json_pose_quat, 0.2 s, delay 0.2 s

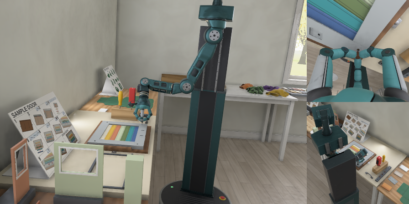R 230 -367 854, 0 0 -100, -97 -26 0, 9, tips 0 -13 135, 11 6 135, -11 7 135. Base. Camera 1743 135 1379, -93 -27 -24, -29 95 7
{"arm": {"position": [0.230, -0.367, 0.854], "rotation": [0.001, 0.794, -0.608, 0.001], "gripper": 0.009, "thumb": [0.000, -0.013, 0.135], "index": [0.011, 0.006, 0.135], "middle": [-0.011, 0.007, 0.135]}, "base": [0.000, 0.000, 0.000]}

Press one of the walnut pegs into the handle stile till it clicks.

{"arm": {"position": [0.229, -0.367, 0.852], "rotation": [0.000, 0.794, -0.608, 0.002], "gripper": 0.000, "thumb": [0.000, -0.010, 0.134], "index": [0.006, 0.003, 0.132], "middle": [-0.006, 0.003, 0.132]}}
